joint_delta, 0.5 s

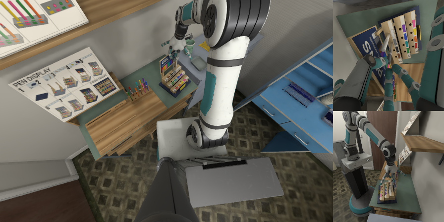R joints -2 26 96 8 54 -151, 629 54 1116, 6 12 -99, -86 51 1, 15, tips 0 -15 146, 112 -36 130, 10 12 147, -9 13 147, -110 -36 131. Torso joints 786. Base. Camera -1 181 1706, 36 -4 -93, -11 -99 0

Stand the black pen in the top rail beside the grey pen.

R409402573481511617501i501500500m500500500r500500500l498499498 B500500500
